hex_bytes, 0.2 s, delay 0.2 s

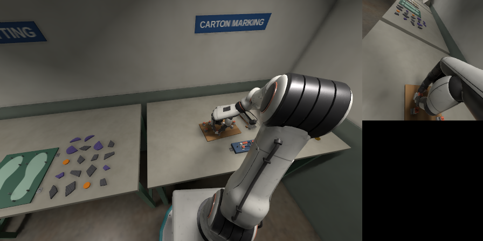R 229 636 501, -1 100 1, -97 -1 22, 0, tips 22 49 176, 24 79 178, 9 62 93, -14 58 83, -30 58 75. Base. Camera 729, 0 74 67, 100 0 0

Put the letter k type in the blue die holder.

7D65EE7D280580DAD7FF680080080080080080080180C7F580180D7F67FF8057EE800800800
